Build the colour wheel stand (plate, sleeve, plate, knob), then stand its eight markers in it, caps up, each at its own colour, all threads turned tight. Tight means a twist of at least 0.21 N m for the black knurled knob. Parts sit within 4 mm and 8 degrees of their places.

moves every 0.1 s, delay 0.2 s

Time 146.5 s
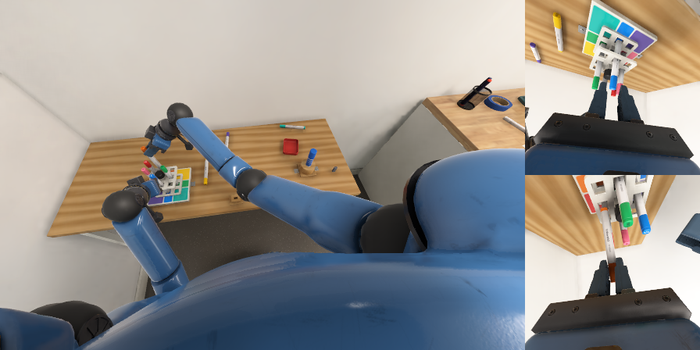C559 R391634355425565488515499401015e493615310 L400642327470571564410500457023e443654236

R501515500
R501518500
R500522500
R500524500
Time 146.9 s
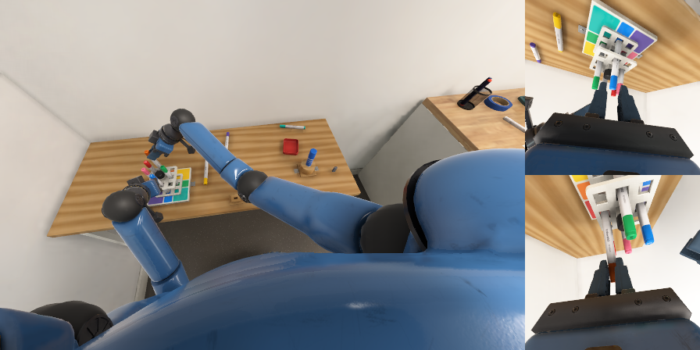C559 R392640355425565488515499401015e494616310 L400642326470571564410500457023e443654236

R500522499
R500518499
R500512500
R501508500
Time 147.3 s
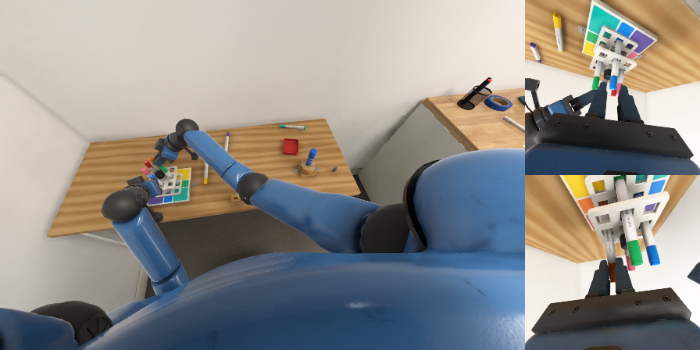C559 R391650355425565488515499401015e495618309 L400642326470571564410500457023e443654236

R501504500
R500502500
hold
hold
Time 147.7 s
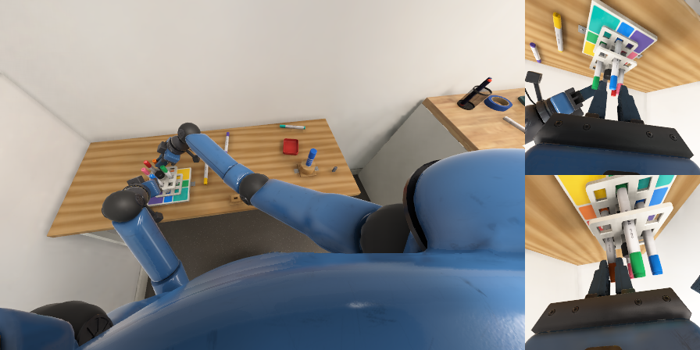C559 R392653355425565488515499401015e495618309 L400642326470571564410500457023e443654236

R500500499500500500510
R500500499500500500508
hold
R501499500
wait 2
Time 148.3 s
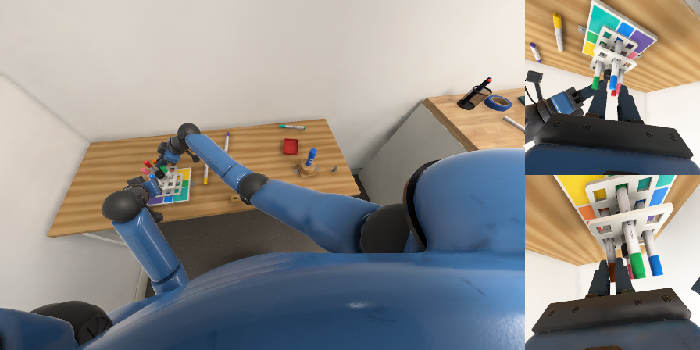C559 R391653355425565488515499401020e495618309 L400642326470571564410500457023e443654236

R500499500 L499500499
R503493501 L494500496500499500500
R507485501 L486500491500497500500
R514473501 L473499482500491500500
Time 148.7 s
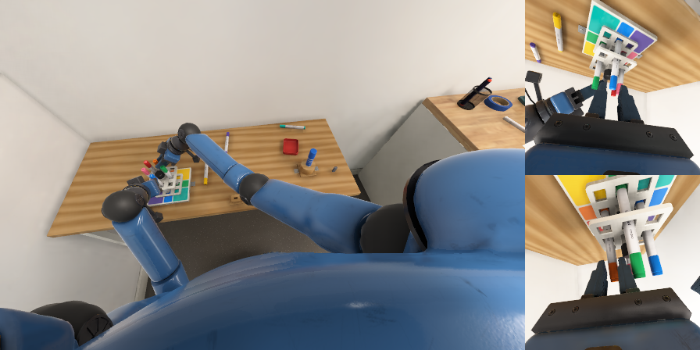C559 R392653355425565488515499401023e496618309 L399642326469571564410500457023e443654235

R521468501504499500500 L463499475500485500500
R525486500518496500500 L462500474500485500500
R525508497531494499515 L466500477500487500500
R521516497536492496500 L476500484500491500500
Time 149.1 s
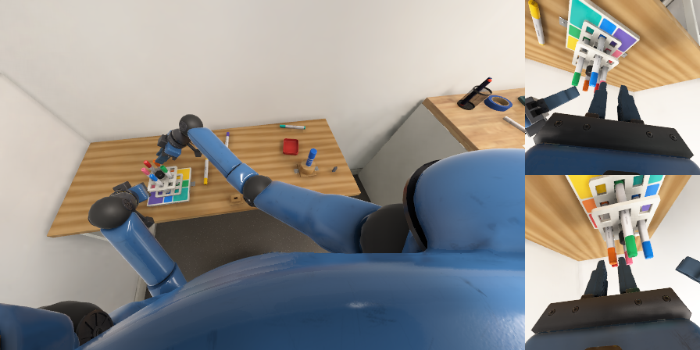C559 R399642356425565492516506401023e501625306 L386642318460571558418500443023e443654235

R517515499537491493500 L486500490
R515516499537490488500 L493500495
R514517499535491485500
R515516499532490482500
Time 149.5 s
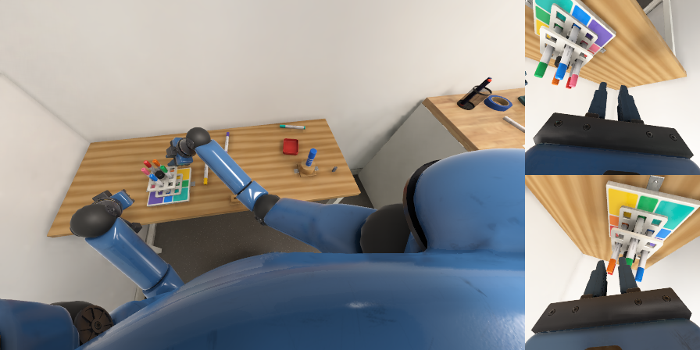C559 R407647355428568516528549417031e506634297 L377642312455571554424501435023e442654235

R516516499530490478500
R516516498528489475500
R516517498525488473500
R516517498522488470500
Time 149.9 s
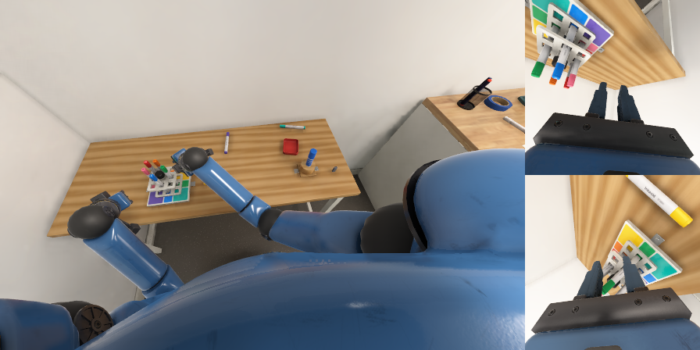C559 R415656355446572544560569460038e509641286 L377642311454571554424500435023e442654235

R517518498519488468500
R517517497515488467500
R518518497511488467500 L500499500
R519520496506489471500
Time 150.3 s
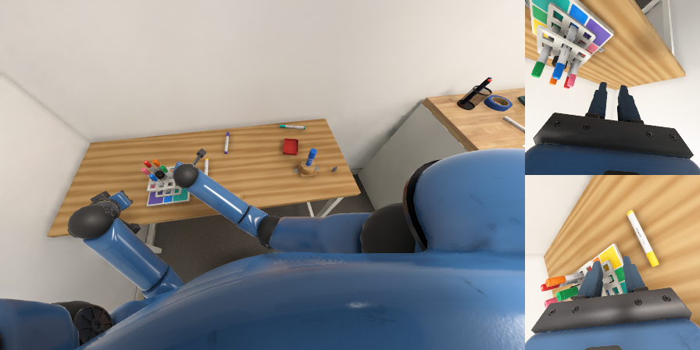C559 R422664354471575560591541494038e507641282 L377642311454571554424500435023e442654235

R519521497503491477500
R515516498501495487500
R510511499
R506506500500500500500
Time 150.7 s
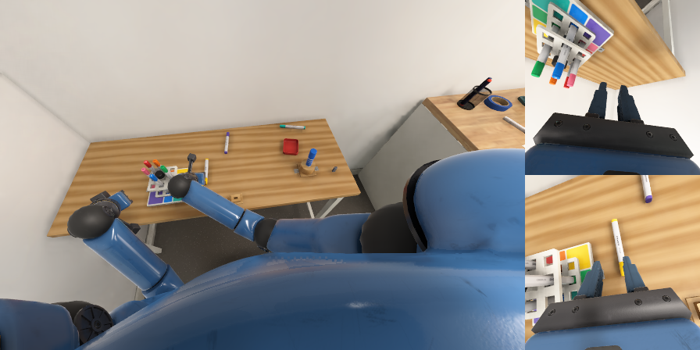C559 R430672352492577564599501512038e507641281 L377642311455571554424500435023e442654235

hold
hold
hold
hold
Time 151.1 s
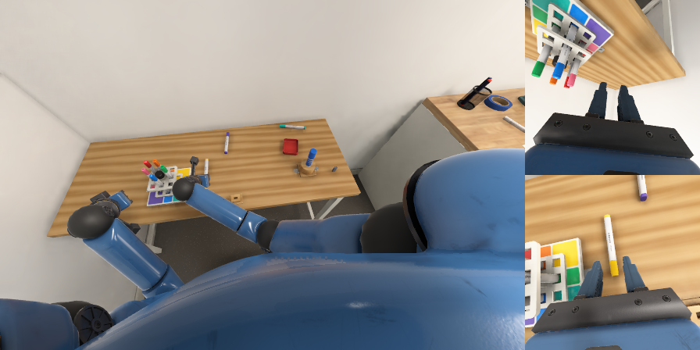C559 R432675352492577564599500512038e508642280 L377642311454571554424500435023e442654235

R499507502
R499514505500501500500
R499516506
R499516505
R499512504
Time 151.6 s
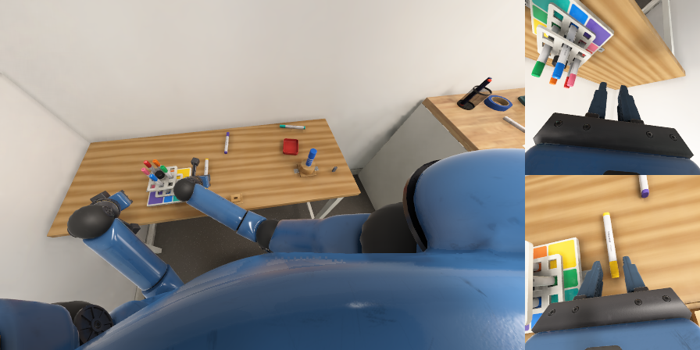C559 R432679354493577564599500511038e507641281 L377642311454571554424500435023e442654235

R500507503
hold
R501501500
R500501500500500500462
